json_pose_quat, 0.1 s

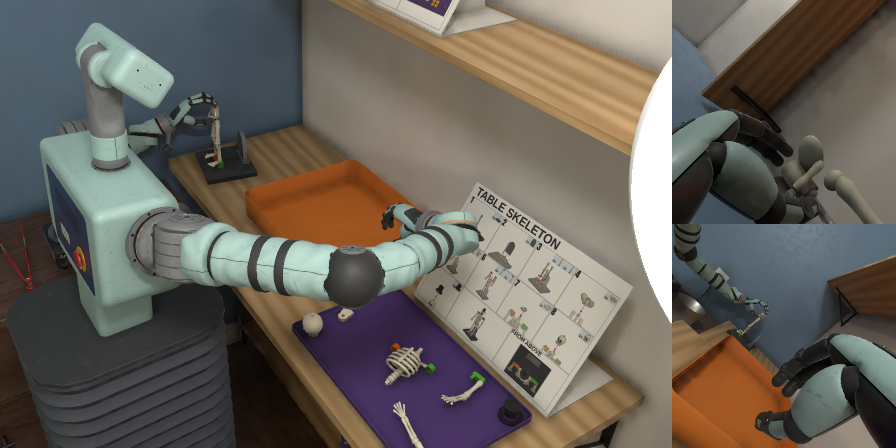R 481 -259 241, 4 50 -86, 7 86 51, 26, tips 12 20 105, 18 58 105, 3 59 105. L 470 553 187, 95 -20 -25, -24 9 -97, 43, tips 13 -11 104, 18 -66 105, 4 -67 105. Base. Camera -274 -1128 1059, 47 67 -57, 82 -57 2
{"right": {"position": [0.481, -0.259, 0.241], "rotation": [0.008, 0.041, 0.964, 0.262], "gripper": 0.026, "thumb": [0.012, 0.020, 0.105], "index": [0.018, 0.058, 0.105], "middle": [0.003, 0.059, 0.105]}, "left": {"position": [0.470, 0.553, 0.187], "rotation": [0.396, -0.486, 0.625, -0.465], "gripper": 0.043, "thumb": [0.013, -0.011, 0.104], "index": [0.018, -0.066, 0.105], "middle": [0.004, -0.067, 0.105]}, "base": [0.000, 0.000, 0.000]}

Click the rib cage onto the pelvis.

{"right": {"position": [0.476, -0.266, 0.239], "rotation": [0.024, 0.028, 0.969, 0.246], "gripper": 0.031, "thumb": [0.012, 0.018, 0.105], "index": [0.018, 0.061, 0.105], "middle": [0.003, 0.061, 0.105]}, "left": {"position": [0.464, 0.549, 0.188], "thumb": [0.013, -0.012, 0.104]}}
